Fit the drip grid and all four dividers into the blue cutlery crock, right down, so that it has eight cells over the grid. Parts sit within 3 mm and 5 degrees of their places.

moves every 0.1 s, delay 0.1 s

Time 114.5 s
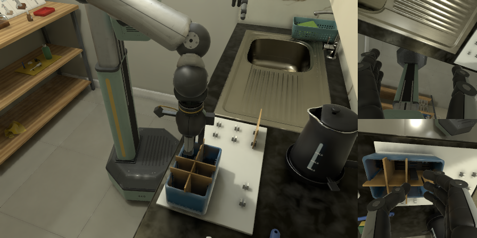C541 R512631378502599511508489599022t500479644i523518646m500519647r477519646e452533407 L562587520500600500493500400126t500576645i523426647m500426647r477426647e518506586

R546499529500466500500e549491506
R546498529499466500500
R546498530499466500500
R546499530500466499500
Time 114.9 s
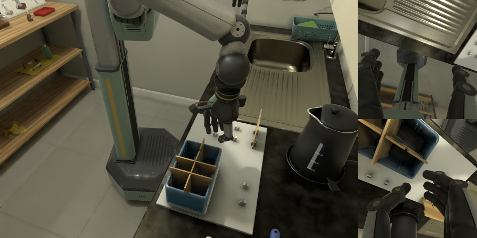C541 R531631388496599510464489593022t500479644i523518646m500519647r477519646e468529410 L562587520500600500492500400126t500576645i523426647m500426647r477426647e518505586

R546499530500466499500
R546499529500466499500
R545500528500467499500e548500527
R539505525499471500500e540510519
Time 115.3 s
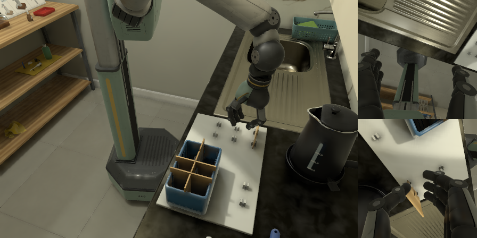C541 R551631400491599506423489562022t500479644i523518646m500519647r477519646e491525420 L562587520500600500493500400126t500576645i523426647m500426647r477426647e518505586

R529510519499478500500e531516510
R516514511500488499500e519515503
R504514504500496499500
R498508501
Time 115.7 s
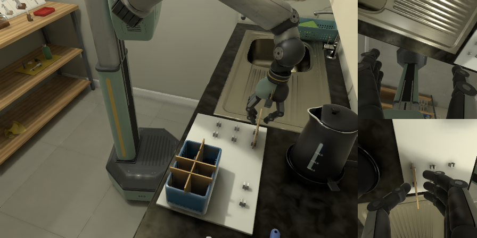C541 R565636409489599502406489533022t500479644i523518646m500519647r477519646e504530426 L563587520500600499493499400126t500576645i523426647m500426647r477426647e518505586

R498502501
hold
hold
hold
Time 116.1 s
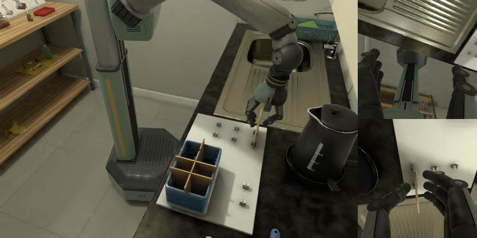C541 R565638409490599502406489533022t500479644i523518646m500519647r477519646e504531425 L562587520500600500493500400126t500576645i523426647m500426647r477426647e518505586

hold
R499504500t500503500i500497500m500497500r500497500
R499510501501500500500t500504500i500496500m500495500r500496500
R499512502i500496500r500496500
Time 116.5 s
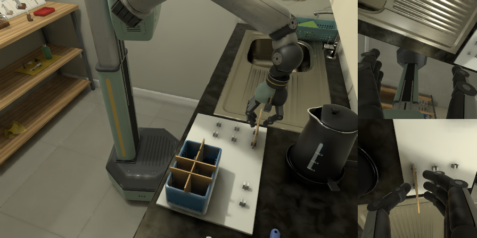C541 R565639408490599502406490533022t500479644i523518646m500519647r477518646e505531425 L562587520500600499493499400126t500576645i523426647m500426647r477426647e518505586

R499511501t500504500i500496500m500495500r500496500
R499506501t500504500i500496500m500495500r500496500
R499501501t500504500i500496500m500495500r500496500
Rt500504500i500495500m500495500r500496500
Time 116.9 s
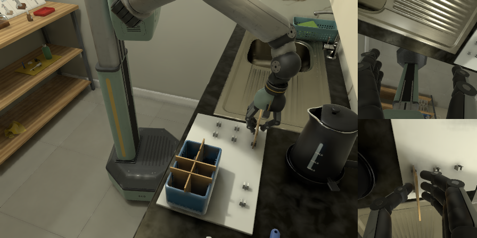C541 R565644409489599503406489533011t500484644i523513646m500513647r477513646e506534424 L562587520500600500493500400126t500576645i523426647m500426647r477426647e518505586

Rt500504500i500495500m500495500r500496500
Rt500504500i500495500m500495500r500495500
Rt500504500i500495500m500495500r500495500
Rt500499500i500496500m500499499r500495500
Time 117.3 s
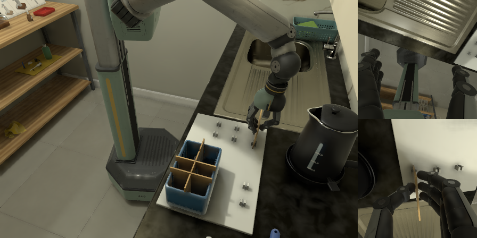C541 R565644409490599503406489533002t500488645i523508647m500507647r477508647e506534424 L562587520500600499493499400126t500576645i523426647m500426647r477426647e518505586

Rt500508496i500496498m500495497r500497498
Rt500517491i500493496m500491495r500493496
Rt500525486i500489494m500488494r500490494
R499497501t500523488
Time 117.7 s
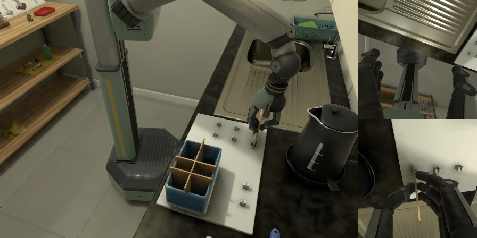C541 R565644409490599503406489533000t500489644i523506646m500506646r477506646e506534424 L562587520500600500493499400126t500576645i523426647m500426647r477426647e518505586

R499491501m500488495
R499481501
R498468502499500497500
R497457502497500493500e475483493
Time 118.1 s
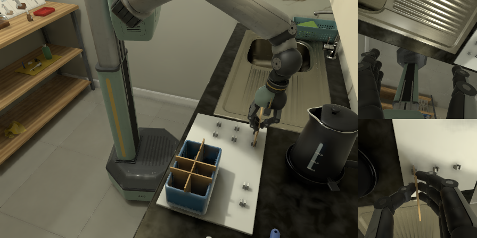C541 R565641408490599503406489533000t500490644i523506646m500506646r477506646e505532425 L562587520500600500493500400126t500576645i523426647m500426647r477426647e518505586

R494450500496502489500e461484485
R488449497497506488500e454485484
R474459490500517490500
R460475483503527494500
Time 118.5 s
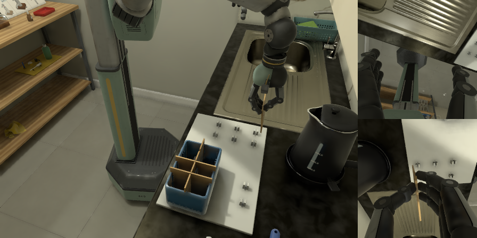C541 R563620408504600499407505537000t500490644i523506646m500506646r477506646e487524419 L562587520499600499493499400126t500576645i523426647m500426647r477426647e518505586

R454488480505532497500e450511480
R452495479507533499500e453514483
R451497480507534500500e455509490
R451497481507535501500e457504497
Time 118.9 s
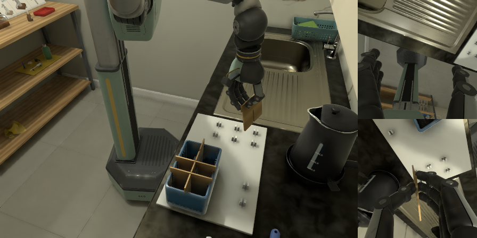C541 R542614398512599503438506578000t500490644i523506646m500506646r477506646e458529409 L562587520500600500493499400126t500576645i523426647m500426647r477426647e518505586

R453497482507535502500e464498503
R455496482506534503500e470495506
R457496482506533504500e475495506
R459497482506533504500e480491509
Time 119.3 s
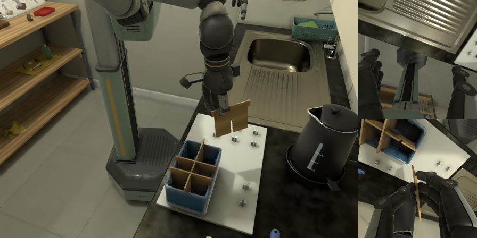C541 R522613390512599506486496599000t500490644i523506646m500506646r477506646e442528411 L562587520500600499493499400126t500576645i523426647m500426647r477426647e518505587

R462497483505531504500e484492509
R467497486504526505500
R479503492503517506500
R489508496503509506500e513497498
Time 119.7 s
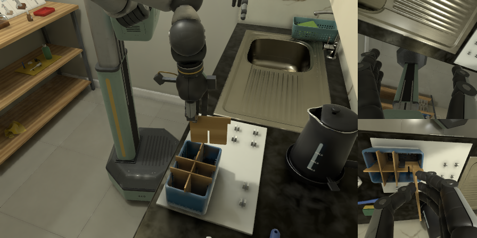C541 R508612383510599509525489596000t500490644i523506646m500506646r477506646e436526414 L562587520500600499493499400126t500576645i523426647m500426647r477426647e518506586

R496507499502504504500e513496499
R499502501500501502500
hold
hold
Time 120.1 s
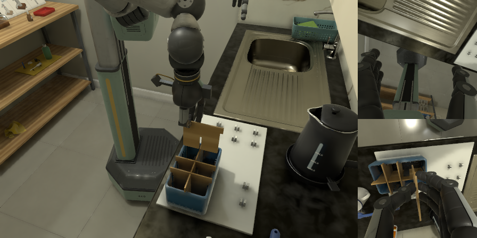C541 R506615382505599511534488593000t500490644i523506646m500506646r477506646e439525414 L563587520499600500493500400126t500576645i523426647m500426647r477426647e518506586

hold
hold
hold
R499500501
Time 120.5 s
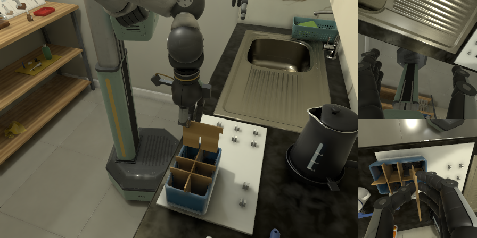C541 R505615382505599511534488593000t500490644i523506646m500506646r477506646e439525414 L562587520500600499493499400126t500576645i523426647m500426647r477426647e518505586

R499501501501501500500
R498503502
R498505501
R499505501
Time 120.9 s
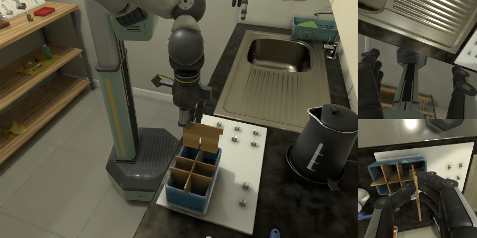C541 R505616382505599512535487593000t500490644i523506646m500506646r477506646e439526413 L562587520500600500493499400126t500576645i523426647m500426647r477426647e518506586

R500504501
R500504502
R499504502
R499504502
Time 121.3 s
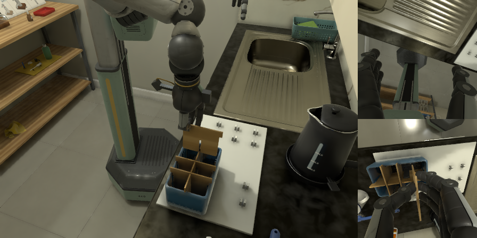C541 R506618382505599512535487593000t500490644i523506646m500506646r477506646e440527412 L562587520500600500493499400126t500576645i523426647m500426647r477426647e518506586

R498505501
R498505501
R499503501
hold
